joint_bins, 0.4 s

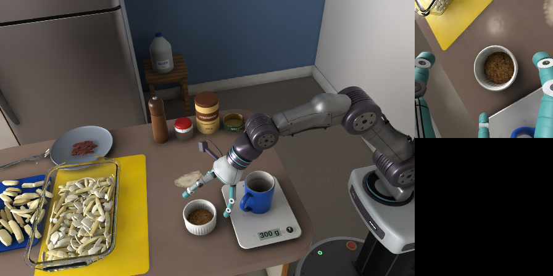R joints -1 32 68 42 165, 612 7 118, 60 1 -80, -77 -27 -58, 119, tips 0 -69 123, 59 34 123, -60 34 123. Torso joints 576. Camera 699 601 856, -12 -73 -67, -98 21 -5

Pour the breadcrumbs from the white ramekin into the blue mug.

128 136 121 130 141 255 128 128 128 128 128 128 128 128 128 128
